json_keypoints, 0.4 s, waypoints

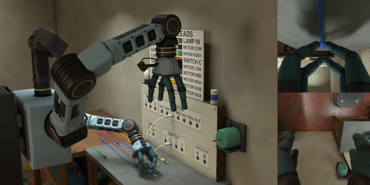R 320 -419 443, 0 0 -100, 0 100 0, 112, tips 19 -66 131, 19 66 131, -19 66 131, -19 -66 131. L 487 -14 43, 3 -77 -64, 100 4 0, 7, tips 18 9 131, 19 -14 131, -19 -5 130, -19 6 130. Base. Camera -236 -1310 691, 45 87 -20, 88 -47 -3
{"right": {"points": [320.7, -419.7, 563.5, 320.5, -485.3, 443.4, 320.5, -353.6, 443.6], "thumb": [18.6, -65.9, 131.1], "index": [18.6, 65.7, 131.2], "middle": [-18.6, 65.7, 131.2], "ring": [-18.6, -65.7, 131.2]}, "left": {"points": [483.2, 78.0, 120.5, 500.1, -13.3, 43.3, 473.3, -14.3, 43.4], "thumb": [18.2, 8.8, 130.9], "index": [18.6, -14.3, 131.0], "middle": [-18.6, -5.5, 130.1], "ring": [-18.6, 5.9, 130.1]}, "base": [0.0, 0.0, 0.000]}

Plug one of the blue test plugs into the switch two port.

{"right": {"points": [320.4, -419.8, 563.3, 320.1, -485.4, 443.2, 320.1, -353.7, 443.5]}, "left": {"points": [482.9, 78.4, 140.7, 496.3, -13.1, 63.6, 476.3, -13.9, 63.7], "thumb": [19.0, 4.7, 129.8], "index": [18.6, -6.2, 127.9], "middle": [-18.6, -1.4, 128.0], "ring": [-18.6, 1.8, 128.0]}, "base": [0.0, 0.1, 0.000]}
